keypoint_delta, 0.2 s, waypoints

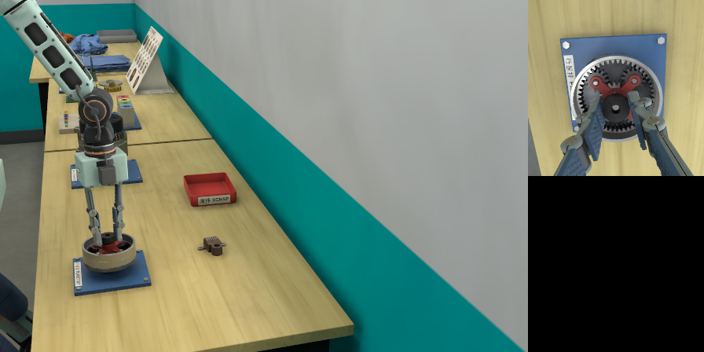R -336 605 1272, 0 100 0, 87 0 49, 31. Base. Camera 1486, 0 35 94, 100 -1 0

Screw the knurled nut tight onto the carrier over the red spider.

R500500501507500523494500477 B500500500
